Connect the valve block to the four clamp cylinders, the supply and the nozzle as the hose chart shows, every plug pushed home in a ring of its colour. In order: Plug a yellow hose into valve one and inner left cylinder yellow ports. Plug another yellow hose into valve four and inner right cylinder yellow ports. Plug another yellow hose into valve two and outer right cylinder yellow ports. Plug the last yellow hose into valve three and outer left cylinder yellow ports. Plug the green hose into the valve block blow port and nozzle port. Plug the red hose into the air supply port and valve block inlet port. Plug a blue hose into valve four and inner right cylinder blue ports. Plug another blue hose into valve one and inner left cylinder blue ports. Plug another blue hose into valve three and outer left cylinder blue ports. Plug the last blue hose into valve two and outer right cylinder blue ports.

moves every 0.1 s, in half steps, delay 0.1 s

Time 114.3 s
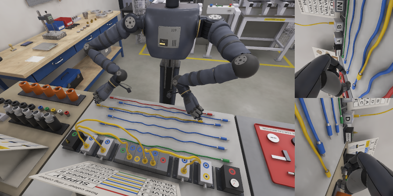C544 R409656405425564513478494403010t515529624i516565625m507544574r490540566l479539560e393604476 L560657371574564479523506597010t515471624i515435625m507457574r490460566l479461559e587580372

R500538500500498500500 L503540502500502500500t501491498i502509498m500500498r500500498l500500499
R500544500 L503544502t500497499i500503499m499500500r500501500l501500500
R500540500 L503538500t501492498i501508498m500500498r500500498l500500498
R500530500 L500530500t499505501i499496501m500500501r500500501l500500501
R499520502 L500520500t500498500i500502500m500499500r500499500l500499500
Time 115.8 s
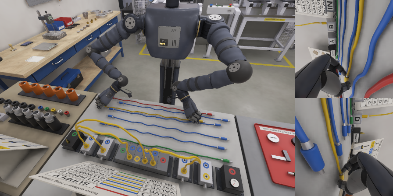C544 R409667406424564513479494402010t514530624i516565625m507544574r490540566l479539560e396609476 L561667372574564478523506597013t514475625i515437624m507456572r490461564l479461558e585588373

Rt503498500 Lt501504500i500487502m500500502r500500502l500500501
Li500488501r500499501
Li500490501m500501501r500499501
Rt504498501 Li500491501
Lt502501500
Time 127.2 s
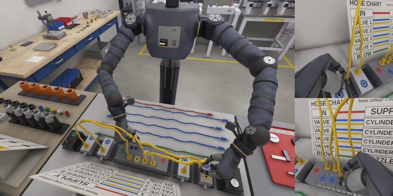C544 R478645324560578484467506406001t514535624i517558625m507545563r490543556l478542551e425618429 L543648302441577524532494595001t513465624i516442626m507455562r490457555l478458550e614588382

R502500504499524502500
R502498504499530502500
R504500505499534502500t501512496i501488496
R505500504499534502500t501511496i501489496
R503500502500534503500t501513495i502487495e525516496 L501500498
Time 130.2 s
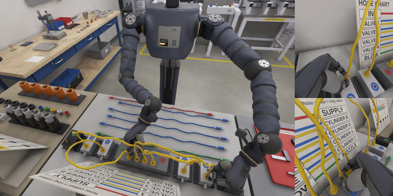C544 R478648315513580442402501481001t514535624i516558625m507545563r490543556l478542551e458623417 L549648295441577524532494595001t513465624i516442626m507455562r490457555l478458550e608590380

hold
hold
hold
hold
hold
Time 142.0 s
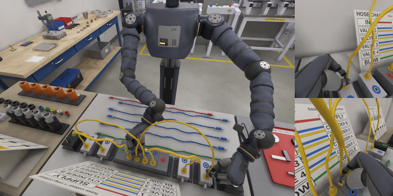C544 R477648315505579438402491481000t517538625i516554626m506545562r489542556l478542551e459623417 L549648296434574511528510596000t516462625i516447626m507455563r490458556l478458550e614595384

R496512495 L500514497
hold
L501514498
hold
hold
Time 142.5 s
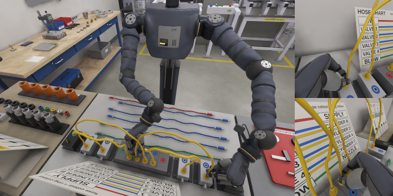C544 R477648314506579439402493480000t517538625i516554626m506545562r489542556l478542551e459623417 L549648296435575513528507596000t516463625i516447626m507455563r490458556l478458550e614594383

hold
hold
hold
hold
R498508499t501523491i505476490 L501506498t501474490i504523490r500499500l500500501
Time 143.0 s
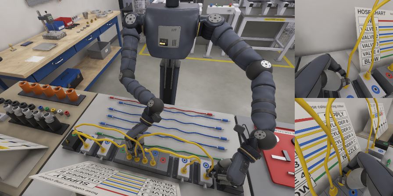C544 R477648314506579439402493480000t517538625i516554626m506545562r489542556l478542551e459623417 L549648296435575513528507596000t516462625i516447626m507455563r490458556l478458551e614594383

R497500500t500514494i503486494m500499504r500500502l500500501 L504498498t500484494i502513494m500501503r500501502
R494488515t499499498i500504499m500499508r501498506l501499503 L516486495t499500498i499495500m500502507r500502506l501502505
R493478537501500498500t498492499i498512500m500500508r500499505l500499505 L532474497t499508499i498487500m500501507r500502508l501503507
R499470564t498491500i498511499m500500506r500499507l500499504e467520528 L545468526t499510499i499489499r500501507l500501504e553472522
R511476586502498501500t499492501i499507500m500500502e467526535 L545472566500500497500m500500502l500500502
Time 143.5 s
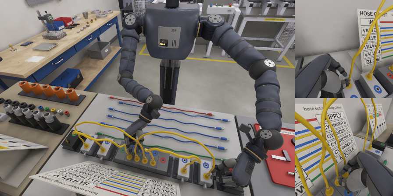C544 R476644321507580440402494480007t515532624i515563626m506544572r490541563l478540556e454626421 L554644297436575514528507596006t515468624i515437626m507457570r490460564l478461557e620590386

R517488588508492503500t500497500m500500502r500499503l500500502e471526536 L536486589499502492500t500503500i500498499m499500502r500500502l500500502
R517496578515486504500r500500501e473520530 L525494594496504485500m499500502
R509500562522480504500 L518498583496504479500i500501500m500500502
R499502552525474506500m500499501 L511498568494504475500m500500502
R488500543526474509500 L511498553494504475500l501500501
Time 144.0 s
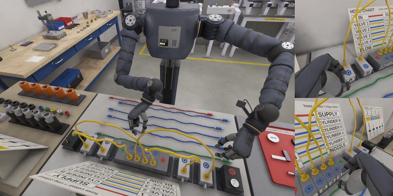C544 R479643342511588454406494465011t515529624i515565626m506544574r490540566l478540558e446630428 L562642319449585511531506595010t515471624i515435625m506457573r490460566l478461559e639577398

R479500534526474509500l501499501 L511498538494506475500
R472498521524474511500 L509498522493506472500
R466498509523474512500 L507500508493504472500
R462498504522474511500l500499501 L504500501492504474500
R462500504520474513500 L504500498492504474500e493484490
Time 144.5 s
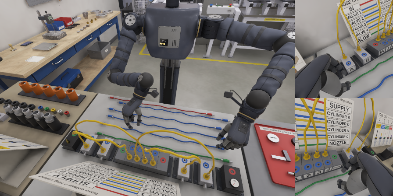C544 R471643348510597477418495442010t515529624i515565626m506543574r490540566l479539559e436626429 L565642325471595506536505593010t515471624i515435625m506457574r490460566l479461560e640571399

R464500505521474516500 L504498498491504476500
R465498504520476517500 L503498500491506476500
R465500504520476517500 L506500499492506474500
R466500502518474516500e467472498 L505498496491504476500
R464500501517474518500 L504500495491504476500
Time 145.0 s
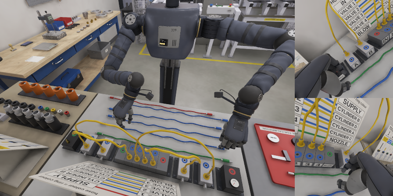C544 R461643350498600497436496424010t515529624i515565626m506543574r490540566l478539560e427620429 L568642324494600499541504591010t515471624i515435625m506457574r490460566l479461560e638568397

R463500503516474519500 L502500497491504476500
R466502502514474521500 L502502497489504474500
R466504502513474522500 L504504495488504476500
R466506502512476521500 L504508495490504477500e485492486
R466510502512476521500 L504510495491506476500
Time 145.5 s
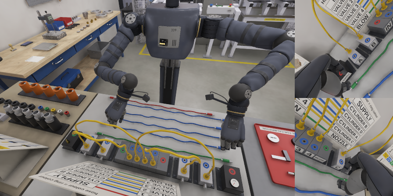C544 R451643351478597507457497410010t515529624i515565626m506543574r490540566l478539560e420614429 L570643322516598489545503589010t515471624i515435625m506457574r490460566l479461560e634567393

R464512501510474523500 L502510494489506474500
R464512501508474523500 L504512495488504476500
R466514502508474523500 L505516496488504476500
R468516503508474523500e476482515 L506518495488504476500
R468516503505474524500 L504518495488506476500
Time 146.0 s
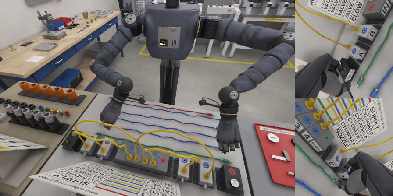C544 R441647351455589507481498402010t515529624i515565626m506543574r490540566l478539560e414610432 L572646320537590477550502587010t515471624i515435625m506457574r490460566l479461560e629568389

R465518504504474525500 L504518495487506478500
R465520507504474525500 L504518495487504478500
R466516505502474524500 L506518495487504478500
R468516506499474524500 L504518495487506478500
R471518506498474523500 L502518497487506478500
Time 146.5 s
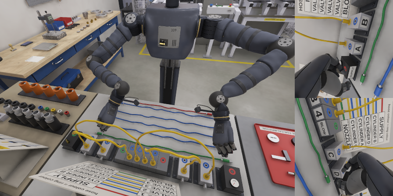C544 R431651352435576496506499400010t515529624i515565626m506543574r490540566l478539560e407608439 L573650318554576464554501584010t515471624i515435625m506457574r490460566l479461560e624572385

R479516504499478522500 L501516498490504480500
R489514502500482517500 L501514498490502483500
R494514498498486513500 L500514497492502487500
R498514496497488510500 L500514497494502491500
L498510499
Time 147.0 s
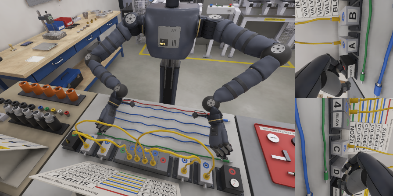C544 R427655351425564482523500403010t515529624i515565626m506543574r490540566l478539560e405608443 L574654317563564457557500582010t515471624i515435625m506457574r490460566l479461560e619576382

hold
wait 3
L501500498
L502500497
hold
hold
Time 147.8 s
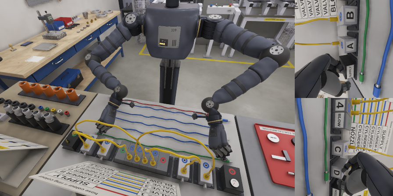C544 R427655351426564482523500403010t515529624i515565626m506543574r490540566l478539560e405608443 L574655317563564457557500582010t515471624i515435625m506457574r490460566l479461560e619576382

hold
R499524502
R496546502 L502504501
R497550500e510514500 L502524501e492508497
R498540499e510510497 L502544501498502499500e486520495
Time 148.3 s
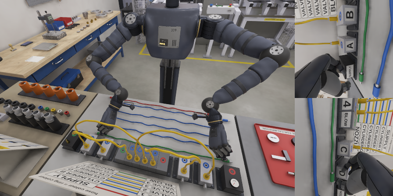C544 R427662352426564483523500403010t515529624i515565626m506543574r490540566l478539560e406610443 L574657317563564457557500582010t515471624i515435625m506457574r490460566l479461560e618577382

R500530500e507510498 L500550500e485526494
R500522503500502500500 L500544500
R502508511500508500500 L499530502
R504500518500516500500 L500518503
R504498518500522500500 L503508510500492500500
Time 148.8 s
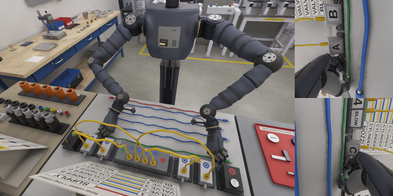C544 R427667354425564487517500401010t515529624i515565626m506543574r490540566l478539560e408613443 L574667317563564456558500582010t515471624i515435625m506457574r490460566l479461560e615583381

R504500515502526501500 L505502516500482500500
R500502513502528501500 L505500516500476500500
R500500510500528500500 L505502514500474500500
R501500508500530500500 L504500511500472500500
R501500508500530500500 L504498508500470500500e473506490
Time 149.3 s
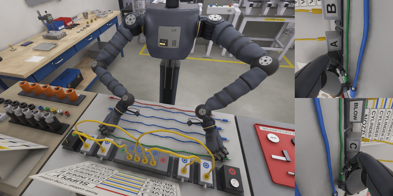C544 R427667358424564507491500400010t515529624i515565626m506543574r490540566l478539560e415617438 L576667321571564470539500592010t515471624i515435625m506457574r490460566l479461560e612586380

R501498508500530500500i500499500 L504500508500468500500e467508488
R500498507500530500500 L502498507500470500500
R498486503499520502500 L500486503500482500500
R498468499 L500468500
R500450497496500502500 L500450497494498501500
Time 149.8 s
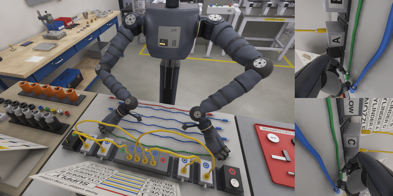C544 R427664359427564522471499404010t515529624i515565626m506543574r490540566l478539560e420619434 L577664323575564485519500598010t515471624i515435625m506457574r490460566l479461560e607586378

R500444497490500503500e485478494 L500444497489500502500
R500464497e491484496 L500462497
R500488497
hold
hold
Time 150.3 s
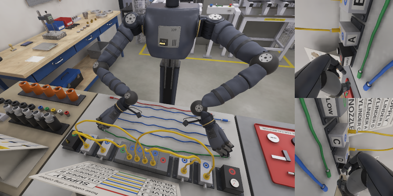C544 R427656359426564519471495405010t515529624i515565626m506543574r490540566l478539560e418616433 L577656322575564482519505598010t515471624i515435625m506457574r490460566l479461560e610582378

R497520500499506502500 L498520496500494500500
R494538498499514502500 L496538495499488502500
R495544496500512500500 L496546495500490500500
R497538498500506500500 L498540496e478520496
R500530500500502500500 L500530500
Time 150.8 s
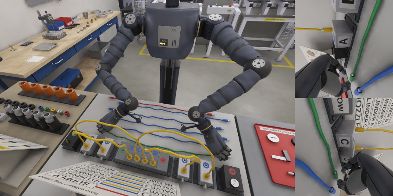C544 R426665358427564525463495407010t515529624i515565626m506543574r490540566l478539560e422619432 L576665321576564487513505599010t515471624i515435625m506457574r490460566l479461560e604588378

R499520502 L499518502499500502500
L500510503
hold
R500502500t501500501
hold
Rt501503501i500495500 Lt502497500i500503500
Rt501505500i500494500 Li500504500
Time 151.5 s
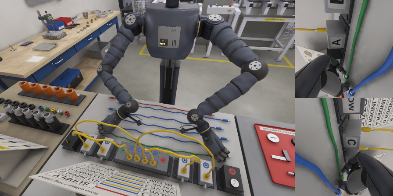C544 R426667359427564525463495407009t514530624i515564626m506543574r490540566l478539560e423620433 L576667321575564486513506599009t513470624i515435625m506457574r490460566l479461560e603589378

Rt501506500i500494500 Lt502496500
Rt502506500i501494500 L501502498i500504500
Rt502502499i501497499 Lt502496500i501504500
Rt502508497i501492497m500500499r500500499l501501499 Lt502496500i501504500
Rt503514495i503486494m500500497r500500497l501501497 Lt502498500i500499500
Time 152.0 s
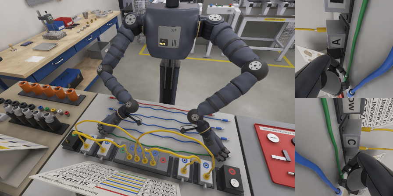C544 R426667359427564525463495407003t514533625i516559626m506543574r490540566l478539560e423620433 L576667321575564486513506599003t513467624i516441626m506457574r490460566l479461560e603589378

Rt502513496i502488496 Lt502495498i501506498r500500499l500500499
Rt502511497i501490497m500500497r500500497l501500497 Lt503489496i502512495m500500497r500500497l500500497
Rt502512496i501488496m500500497r500500497 Lt503484495i503517494
Rt502508498i501493498m500500497l500500498 Lm500500497r500500497l501500497
Ri501492497m500500497r500500497l500500498 Lm500500497r500500497
